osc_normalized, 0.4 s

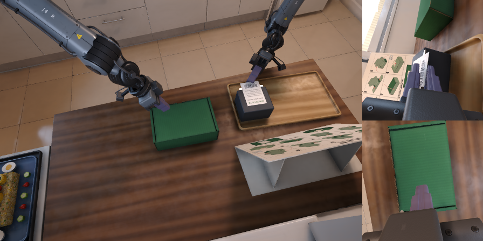R 441 -157 952, 6 42 -90, 100 4 9, 0. L 335 209 868, 71 -67 -19, -24 1 -97, 14. Base. Camera 865 -125 1594, -49 2 -87, 17 98 -7

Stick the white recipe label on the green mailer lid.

[0.000, 0.000, 0.000, 0.000, 0.000, 0.000, 1.00, -0.001, 0.001, 0.005, 0.000, 0.000, 0.000, 0.90, 0.000, 0.000, 0.000]
